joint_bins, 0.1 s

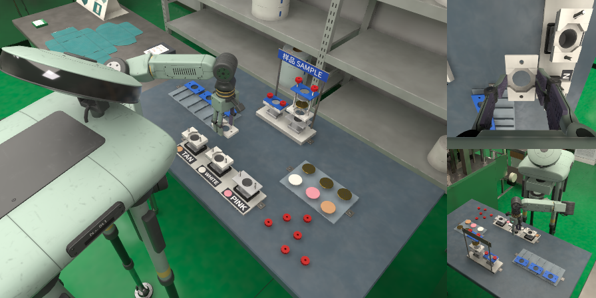R joints -62 113 66 121 58 97 36, 581 -39 114, 0 1 -100, -98 21 0, 53. Torso joints 577. Base. Camera -110 -538 899, 55 40 -73, 59 -81 0

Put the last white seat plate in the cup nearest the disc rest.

137 129 122 131 124 129 113 97 126 128 128 128
